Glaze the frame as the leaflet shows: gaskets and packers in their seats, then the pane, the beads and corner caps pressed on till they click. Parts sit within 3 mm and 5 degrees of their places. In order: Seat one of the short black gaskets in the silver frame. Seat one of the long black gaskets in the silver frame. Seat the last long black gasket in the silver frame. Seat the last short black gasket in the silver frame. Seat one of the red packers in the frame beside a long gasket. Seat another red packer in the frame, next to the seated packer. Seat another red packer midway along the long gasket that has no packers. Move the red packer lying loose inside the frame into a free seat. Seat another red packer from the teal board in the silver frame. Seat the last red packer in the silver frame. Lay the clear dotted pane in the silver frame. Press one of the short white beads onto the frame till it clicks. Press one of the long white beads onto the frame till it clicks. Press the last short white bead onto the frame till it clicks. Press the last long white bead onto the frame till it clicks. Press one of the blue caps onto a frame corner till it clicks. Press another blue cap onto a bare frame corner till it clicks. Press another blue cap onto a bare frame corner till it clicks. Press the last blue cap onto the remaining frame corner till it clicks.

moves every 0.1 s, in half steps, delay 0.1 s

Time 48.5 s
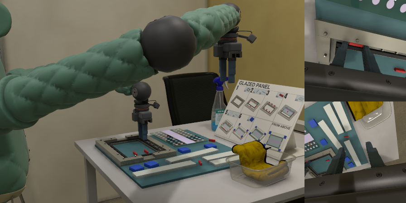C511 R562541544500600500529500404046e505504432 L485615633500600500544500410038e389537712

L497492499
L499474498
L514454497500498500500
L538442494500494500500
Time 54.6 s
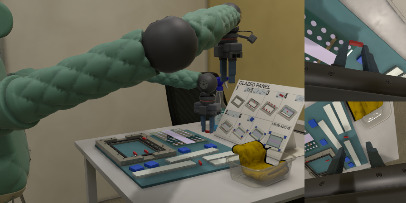C511 R562541544500600500529500404046e505504432 L555605624501600500578499437029e440533678

L391494483501520502500e454502543
L391500483499520503500e452500542
L393500483499520503500e453504539
L392498481499520503500e454506537
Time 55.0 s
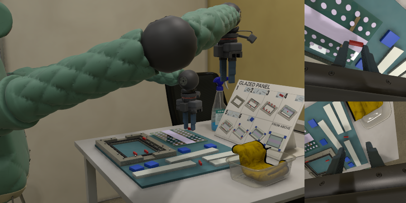C511 R562541544500600500529500404046e505504432 L534602620501600501569500427029e428530689

L392498481500520500500e453506535
L390500481500520500500e454508532
L393500483499520503500e456508530
L395502482499520503500e459508526
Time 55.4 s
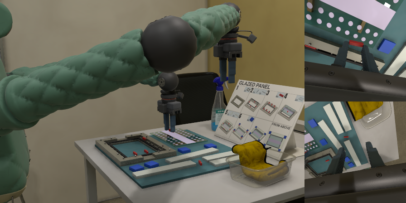C511 R562540544500600500529500404046e505504432 L512602616501600501558500418029e416529698

L411516484501516502500
L432532489501512502500
L464540494499508503500
L487536500498506501500
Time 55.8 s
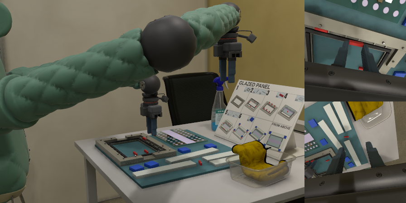C511 R562540544500600500529500404046e505504432 L493606613500600500547500412029e407532704

L499522503
hold
hold
hold
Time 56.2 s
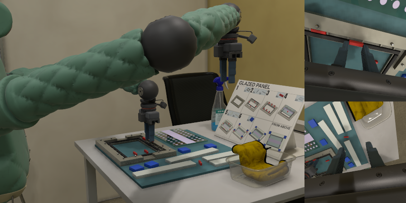C511 R562541544500600500529500404046e505504432 L493611614500600500545500411029e406534704

hold
hold
L499498498
L501498497
hold
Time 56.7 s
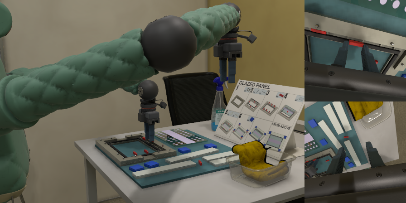C511 R562541544500600500529500404046e505504432 L493611614500600500545500411029e407534704

hold
hold
L498502501
L499506503
L500510504500502500500
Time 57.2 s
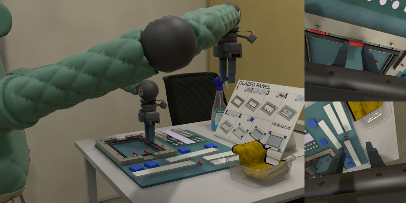C511 R562541544500600500529500404046e505504432 L493611614500600500545500411029e407534704

L501512504
L501512502e512506493
L497510499
L499504498
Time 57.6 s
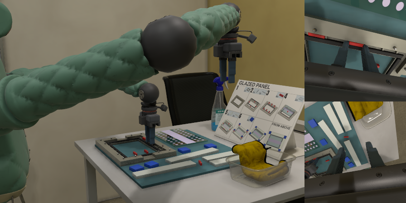C511 R562541544500600500529500404046e505504432 L493614615500600500545500411029e407535704

hold
L499500498500500500500
hold
L499502498500500500510
L499502498500500500508
hold
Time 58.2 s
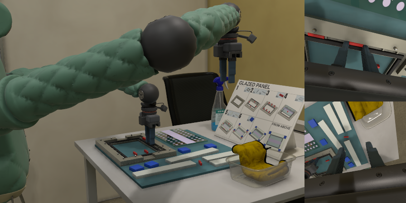C511 R562540544500600500529500404046e505504432 L493615615500600500545500411030e407535704

hold
L498498501
L497484499
L497466493
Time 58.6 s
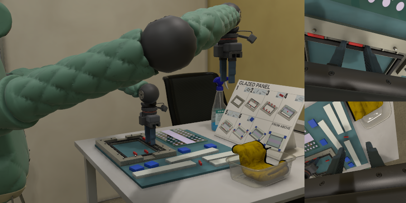C511 R562541544500600500529500404046e505504432 L493614615500600500545500411039e407535704

L495452470
L491454443500502500509
L489474419e554484467
L488500411500502500500
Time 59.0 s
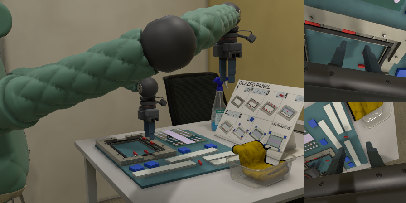C511 R562540544500600500529500404046e505504432 L492606604500600500544500410043e413531700

L490524433500502500500
L493536464
L496526491
hold
